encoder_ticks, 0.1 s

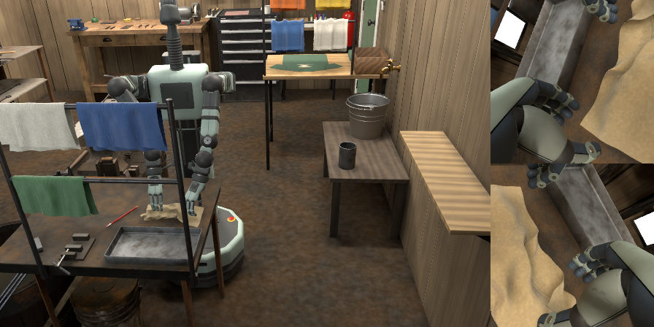R joints 112 -3 33 90 30 7 -3, 541 -41 787, -15 -3 -99, 98 11 -15, 61, tips 13 2 104, 18 75 105, 3 76 106, -11 76 102. L joints 112 -4 3 81 -12 -5 -25, 583 104 783, -12 9 -99, -82 55 14, 43, tips 12 -11 104, 18 -67 105, 3 -67 105, -11 -67 103. Torso joints 691. Base. Camera 1969 364 1724, -88 -3 -47, -1 100 -4
3321,2016,2419,3074,2393,2128,2012,61,13,2,104,18,75,105,3,76,106,-11,76,102,3325,1999,2083,2969,1911,1988,1760,43,12,-11,104,18,-67,105,3,-67,105,-11,-67,103,691,0,0,2048

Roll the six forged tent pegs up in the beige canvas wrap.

3319,2016,2420,3071,2392,2121,2011,61,13,3,104,18,76,106,3,75,105,-11,77,102,3324,1999,2083,2968,1911,1990,1760,45,12,-10,104,18,-67,105,3,-68,105,-11,-68,102,691,0,0,2048
